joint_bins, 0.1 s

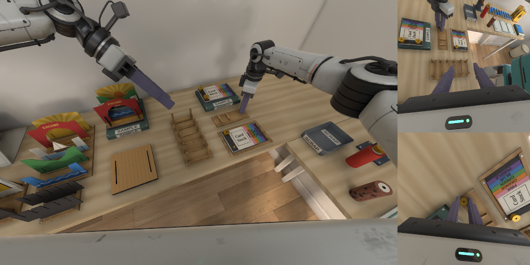R joints 84 19 -99 41 -86 79 -42, 629 -233 21, 0 0 -100, -90 44 0, 23. L joints 106 44 -105 90 -40 66 -29, 469 76 222, -15 -65 -74, -86 -29 42, 60. Torso joints 345. Base. Head -2 54. Camera 143 -3 504, 59 -2 -81, -4 -100 0

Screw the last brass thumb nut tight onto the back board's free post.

130 128 129 128 128 130 108 25 128 128 128 128 128 128 128 120 128 128 128 128 128 128
